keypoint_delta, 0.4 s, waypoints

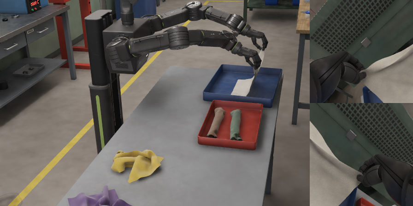R 450 761 1977, 32 94 -12, 88 -34 -34, 0, tips 13 37 102, 17 50 104, 3 49 105, -11 45 102, -23 46 92. L 524 737 2171, 32 94 -12, -88 34 34, 0, tips 13 -36 102, 17 -48 105, 3 -46 104, -10 -43 102, -24 -45 92. Base. Camera 1757, -2 43 90, 100 5 0

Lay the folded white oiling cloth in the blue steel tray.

R454510514462508515463514515t502510496i500493498m500497499l500500500 L453511513462507516464513516t502489495i500510496m500502499r500499500l500499500 B500500500
